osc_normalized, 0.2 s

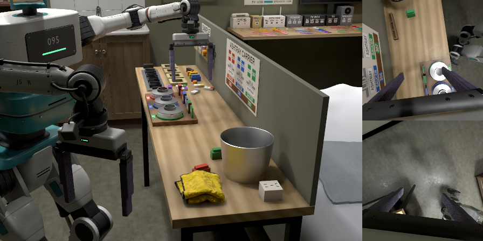R 549 -347 128, 0 0 -100, -100 -9 0, 128. L 393 450 178, 11 -14 -98, -81 -58 0, 128. Base. Camera 1042 -943 606, -42 83 -36, 90 45 0

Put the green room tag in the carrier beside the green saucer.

done
